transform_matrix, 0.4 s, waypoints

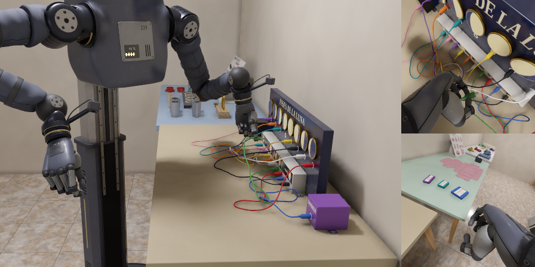R 336 -329 138, 21 27 -94, 77 -64 -1, 10, tips 17 29 106, 17 65 108, 6 43 74, -10 40 66, -21 39 59. L 354 317 133, 55 -34 -76, 41 -69 60, 0, tips 18 -36 106, 19 -57 109, 7 -45 63, -10 -43 56, -22 -42 51. Base. Camera 1129 -757 558, -66 69 -30, 71 70 2
right matrix: 0.605 0.767 0.215 0.336 0.719 -0.642 0.266 -0.329 0.342 -0.007 -0.940 0.138; gripper: 0.010; thumb: 0.017 0.029 0.106; index: 0.017 0.065 0.108; middle: 0.006 0.043 0.074; ring: -0.010 0.040 0.066; little: -0.021 0.039 0.059
left matrix: 0.726 0.410 0.551 0.354 0.644 -0.686 -0.338 0.317 0.240 0.601 -0.763 0.133; gripper: 0.000; thumb: 0.018 -0.036 0.106; index: 0.019 -0.057 0.109; middle: 0.007 -0.045 0.063; ring: -0.010 -0.043 0.056; little: -0.022 -0.042 0.051
base: 0.000 0.000 0.000

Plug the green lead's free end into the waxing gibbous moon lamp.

right matrix: 0.605 0.766 0.215 0.335 0.719 -0.642 0.266 -0.329 0.342 -0.006 -0.940 0.138; thumb: 0.016 0.029 0.106; index: 0.017 0.065 0.109; little: -0.021 0.040 0.059
left matrix: 0.460 0.545 0.701 0.306 0.866 -0.451 -0.218 0.434 0.198 0.707 -0.679 0.109; thumb: 0.021 -0.059 0.092; index: 0.025 -0.032 0.086; little: -0.021 -0.042 0.051
